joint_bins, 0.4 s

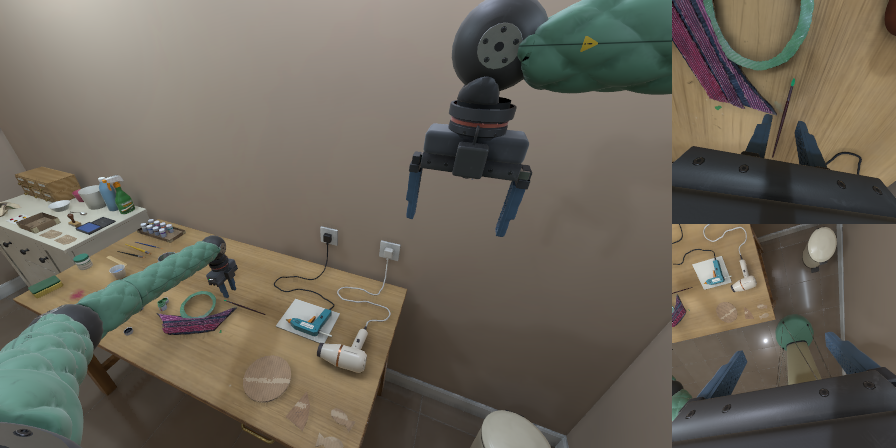R joints 118 30 -92 121 -63 88 -89, 543 26 703, 0 0 -100, 0 -100 0, 110. L joints 33 55 -37 59 71 -77 -98, 753 754 78, 0 -11 -99, 100 2 0, 33. Torso joints 886. Camera 147 41 917, 78 33 -53, 39 -92 0

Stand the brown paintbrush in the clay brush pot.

128 128 128 128 128 128 128 255 130 119 126 111 123 134 120 40 128
